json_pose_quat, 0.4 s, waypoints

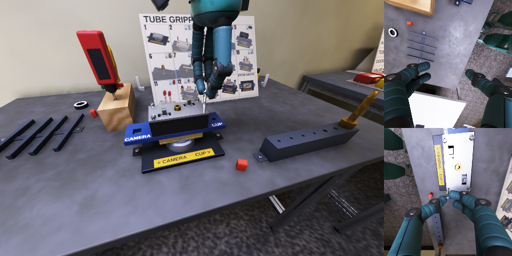R 420 -31 147, -3 -2 -100, 97 24 -3, 6, tips 0 -11 145, 12 9 144, -12 16 146. L 332 328 277, 0 -1 -100, -88 -47 0, 66, tips 0 42 142, 12 -41 143, -12 -41 142. Base. Head 0 38. Camera 195 0 232, 79 0 -61, 0 -100 0
{"right": {"position": [0.420, -0.031, 0.147], "rotation": [0.005, -0.615, -0.788, 0.016], "gripper": 0.006, "thumb": [0.000, -0.011, 0.145], "index": [0.012, 0.009, 0.144], "middle": [-0.012, 0.016, 0.146]}, "left": {"position": [0.332, 0.328, 0.277], "rotation": [0.002, 0.857, -0.515, 0.001], "gripper": 0.066, "thumb": [0.000, 0.042, 0.142], "index": [0.012, -0.041, 0.143], "middle": [-0.012, -0.041, 0.142]}, "base": [0.000, 0.000, 0.000], "head": [-0.002, 0.659]}

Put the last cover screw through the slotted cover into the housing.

{"right": {"position": [0.420, -0.031, 0.142], "gripper": 0.004, "thumb": [0.000, -0.009, 0.143], "index": [0.012, 0.007, 0.143]}, "left": {"gripper": 0.065, "thumb": [0.000, 0.041, 0.141], "index": [0.012, -0.040, 0.143], "middle": [-0.012, -0.041, 0.143]}}
